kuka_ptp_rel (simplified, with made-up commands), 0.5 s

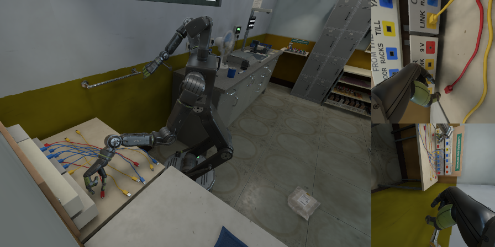R joints -25 134 3 131 -57 -10 109, 445 -218 248, 67 -7 -73, 9 100 -1, 13, tips 15 27 125, 15 67 125, 6 44 74, -10 40 66, -22 39 59. L joints 18 12 37 87 -35 -64 -16, 394 635 47, -38 56 -74, -82 -57 -2, 13, tips 15 -27 124, 16 -66 125, 6 -43 74, -10 -40 66, -21 -39 60. Torso joints 427. Base. Camera 11 1014 763, 5 -80 -59, -99 -13 9

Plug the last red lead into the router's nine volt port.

R: PTP_REL {A1 -0.04, A2 -0.10, A3 0.17, A4 -0.14, A5 -0.04, A6 0.23, A7 0.08}
R: GRIP(12.8)
L: PTP_REL {A1 -7.35, A2 1.83, A3 -3.32, A4 2.28, A5 7.44, A6 2.91, A7 -0.38}
L: GRIP(12.0)
